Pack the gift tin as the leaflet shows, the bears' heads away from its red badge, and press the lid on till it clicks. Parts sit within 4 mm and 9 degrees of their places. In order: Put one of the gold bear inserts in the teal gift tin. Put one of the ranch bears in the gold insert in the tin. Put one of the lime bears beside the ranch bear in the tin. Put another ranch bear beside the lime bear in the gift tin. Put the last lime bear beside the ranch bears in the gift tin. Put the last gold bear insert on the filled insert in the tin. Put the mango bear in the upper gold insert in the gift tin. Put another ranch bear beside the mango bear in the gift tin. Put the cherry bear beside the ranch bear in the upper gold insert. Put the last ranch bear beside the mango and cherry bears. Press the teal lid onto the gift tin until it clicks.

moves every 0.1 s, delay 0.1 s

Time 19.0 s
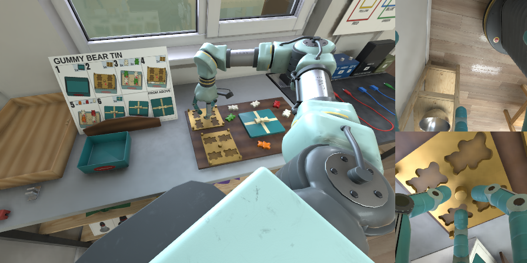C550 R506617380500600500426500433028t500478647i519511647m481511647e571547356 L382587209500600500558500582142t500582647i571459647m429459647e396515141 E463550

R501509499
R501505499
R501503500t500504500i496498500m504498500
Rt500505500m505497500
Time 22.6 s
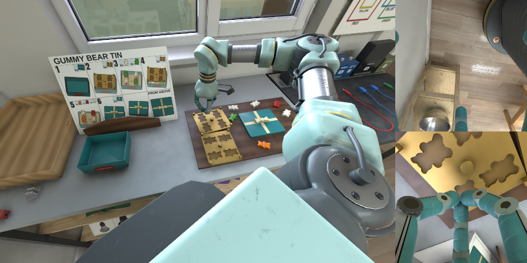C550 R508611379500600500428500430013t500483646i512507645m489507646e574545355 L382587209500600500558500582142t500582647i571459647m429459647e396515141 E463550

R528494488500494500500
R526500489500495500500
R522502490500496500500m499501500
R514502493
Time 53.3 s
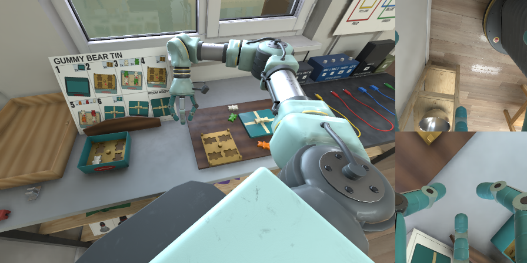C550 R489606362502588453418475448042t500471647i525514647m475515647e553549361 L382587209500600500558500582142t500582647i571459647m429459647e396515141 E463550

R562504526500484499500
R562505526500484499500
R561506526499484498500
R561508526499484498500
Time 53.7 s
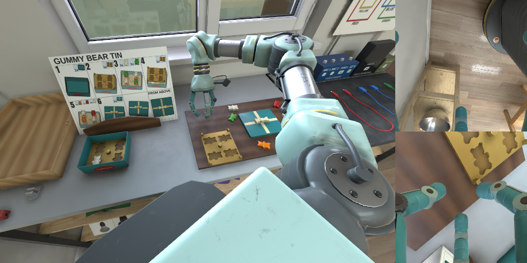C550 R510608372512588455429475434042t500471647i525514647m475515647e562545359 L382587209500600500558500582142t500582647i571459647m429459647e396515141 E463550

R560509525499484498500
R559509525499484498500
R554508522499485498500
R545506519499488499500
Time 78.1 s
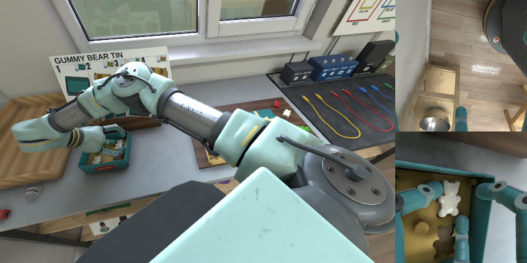C550 R422619343535580549594470481047t500467647i525514645m473517647e467549328 L383587209500600500558500582142t500582647i571459647m429459647e397515141 E463550

R501482500t500500499i502501501m499499500
R502475499t500501499i502502501
R502469499i503502502
R502467500t500501500
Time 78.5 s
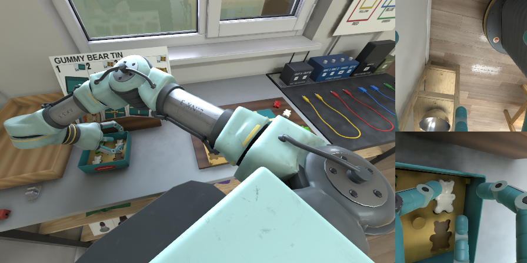C550 R422613343536580549593470481048t500467646i526515646m472516647e467543328 L383587209500600500558500582142t500582647i571459647m429459647e397515141 E463550

R502468500
R502477500
hold
hold
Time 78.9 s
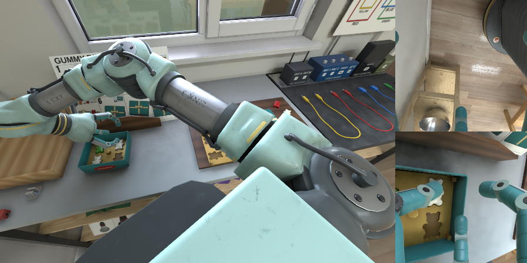C550 R422604343535580549594470481049t500467647i528516647m472516647e468538328 L383587209500600500558500582142t500582647i571459647m429459647e397515141 E463550

hold
hold
B500500505
B499500519
B499501537
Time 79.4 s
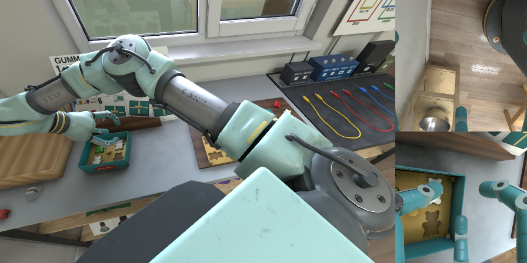C550 R422604343536580549593470481049t500467647i528516647m472516647e467537327 L383587209500600500558500582142t500582647i571459647m429459647e398515140 E463550

R501498498 B499501550
B498501554
B498501546
B499501530
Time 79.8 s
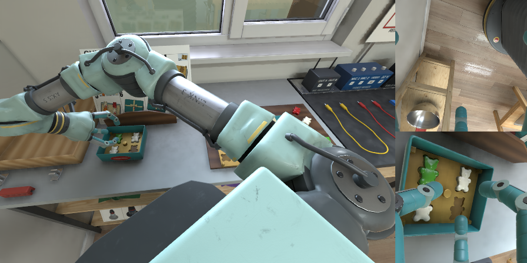C550 R422604342536580549593470481049t500467647i528516647m472516647e466537327 L383587209501600500558499582142t500582647i571459647m429459647e399515140 E463550

hold
hold
hold
hold
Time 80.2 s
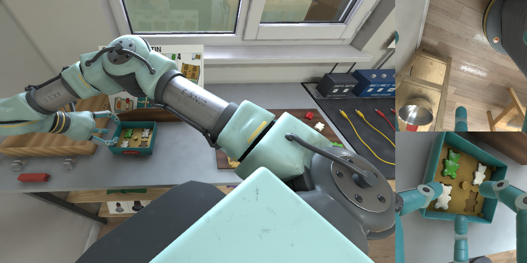C550 R422604343536580549593470481049t500467647i528516647m472516647e468537328 L383587210500600500558500582142t500582647i571459647m429459647e397515141 E463550

hold
R515497501501505504500t500502500i497499500m503499500
R530497506501510508500i496498499m504498499
R548496512501516514500t500504499i494497498m506497498
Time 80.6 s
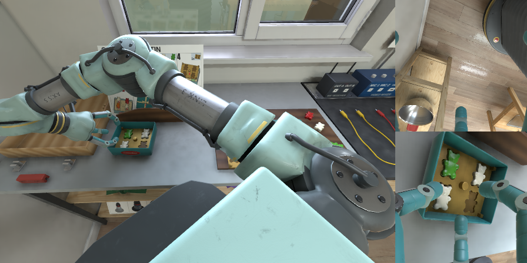C550 R423604343535580549593471480048t500468647i527516647m472516647e468537329 L383587209500600500558499582142t500582647i571459647m429459647e397515141 E463550

R560495515501520517500t500501500i498499500m502499500e558494551
R567494516500523518500t500504499i496497499m504498499e567496551
R569494514500524518500t500500501i502501501m498501501
R568494514500525517500 L501499499
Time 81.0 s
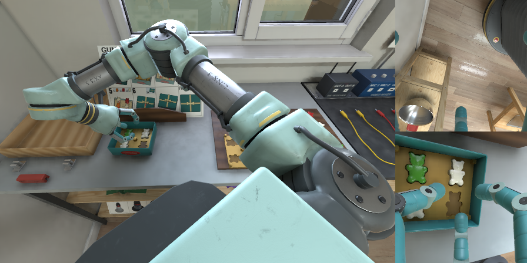C550 R443603348529586542590490457037t500472646i522513646m477513646e493535349 L383587209500600500558500582142t500582647i571459647m429459647e397515141 E463550

R568494514499526517500
R568495514499526516500
R569495513498526516500
R570496512498527515500
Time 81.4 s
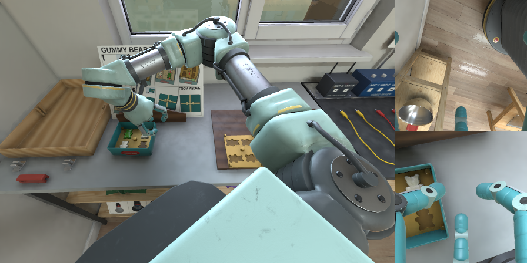C550 R465601352522592533573507432042t500471647i525514647m475515647e520538360 L382587209500600500558499582142t500582647i571459647m429459647e397515141 E463550

R570496510497527514500
R570497508496527513500
R570497506496527512500
R570497504496528512500
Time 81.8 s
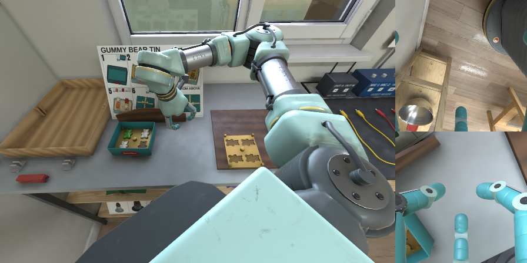C550 R488600355515596524547515413042t500471647i525514647m475515647e550543362 L382587209500600500558499582142t500582647i571459647m429459647e396515141 E463550

R570498503495528511500
R570499501495528511500
R570499500494528510500
R569499499494528510500
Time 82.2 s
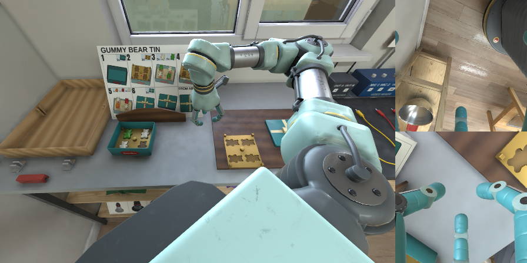C550 R511600356508599515514513402042t500471647i525514647m475515647e580548352 L382587209500600500558500582142t500582647i571459647m429459647e396515141 E463550

R569498499493528509500
R569498499493528508500
R569499500492528508500
R569499499492528507500
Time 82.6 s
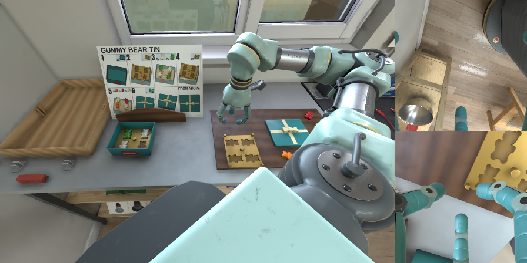C550 R534600356500600505480505402042t500471647i525514647m475515647e605548334 L382587209500600500558500582142t500582647i571459647m429459647e396515141 E463550

R569499499491529506500
R569500497490529505500
R570502495490528505500
R569503494490528504500
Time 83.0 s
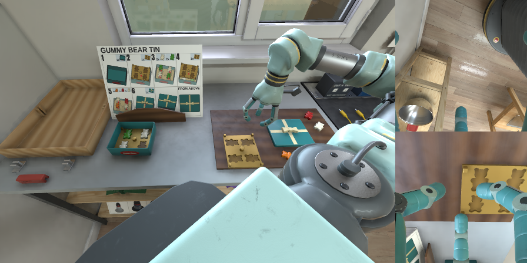C550 R557600356493600495448492415042t500471647i525514647m475515647e619546314 L382587209500600500558500582142t500582647i571459647m429459647e395515141 E463550

R569504492489528504500
R568506491488528503500
R568507489488527502500
R567508487487527501500
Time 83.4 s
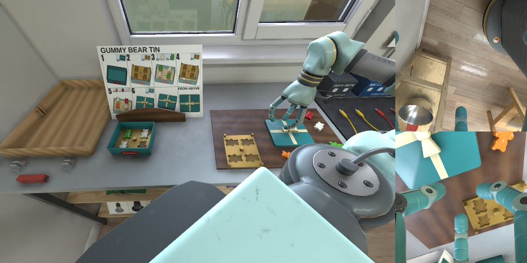C550 R580602353485598485424479438042t500471647i525514647m475515647e625543300 L382587210500600500558500582142t500582647i571459647m429459647e395515142 E463550

R567509486487527500500e506495478
R566510485486527500500e504497484
R566511484486527499500
R566511484485527498500
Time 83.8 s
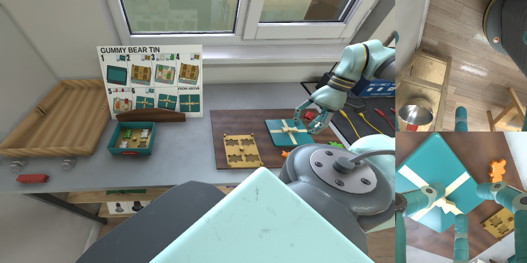C550 R603606349477594476410470469042t500471647i525514647m475515647e626542294 L382587210500600500558500582142t500582647i571459647m429459647e395515142 E463550

R566511484485526497500
R564511485485525497500
R562510485485524497500
R553508487487520497500
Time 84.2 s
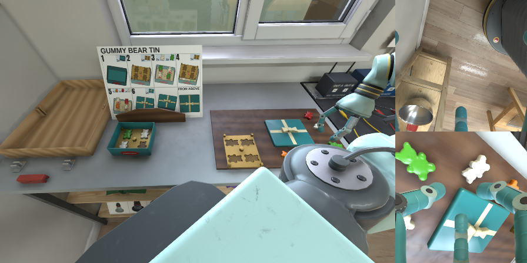C550 R625610344471590467405470504042t500471647i525514647m475515647e625540298 L382587210500600500558500582142t500582647i571459647m429459647e395516142 E463550

R542506490490516497500
R526503494494509497500
R512501496497504498500
R504499498
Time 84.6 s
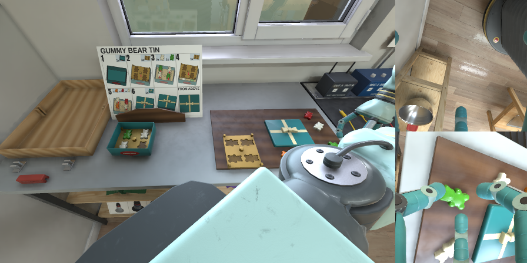C550 R638613340467587463406474523042t500471647i525514647m475515647e622541305 L382587210500600500558500582142t500582647i571459647m429459647e395516141 E463550

hold
R500498499
hold
hold
hold
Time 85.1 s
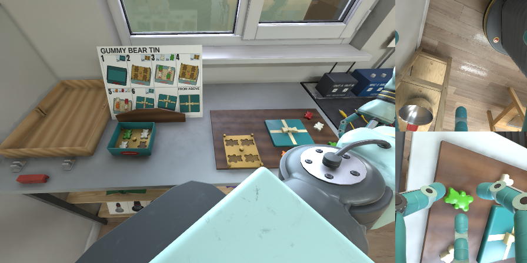C550 R639613340467587462406475524042t500471647i525514647m475515647e622541306 L382587210500600500558500582142t500582647i571459647m429459647e395516142 E463550

R498498499
hold
hold
hold
hold
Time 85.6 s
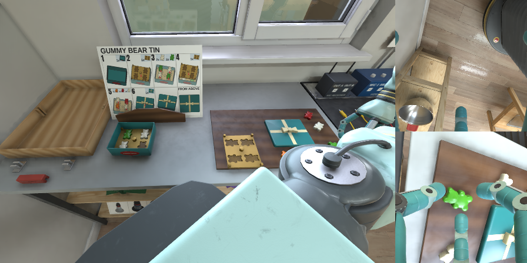C550 R638612340467587462406475524042t500471647i525514647m475515647e622541305 L382587210500600500558500582142t500582647i571459647m429459647e395516142 E463550

R496502500e501504498
R492506502e501506498
R489512503500501500500e501509498
R489515503e501510501
R492516502
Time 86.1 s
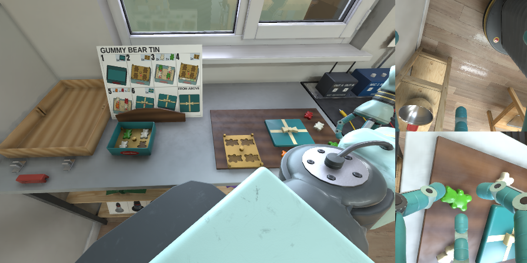C550 R636615341467587462406475524042t500471647i525514647m475515647e622543305 L382587210500600500558500582142t500582647i571459647m429459647e395515142 E463550

R496514501
R499511500
R500508499
R500505499
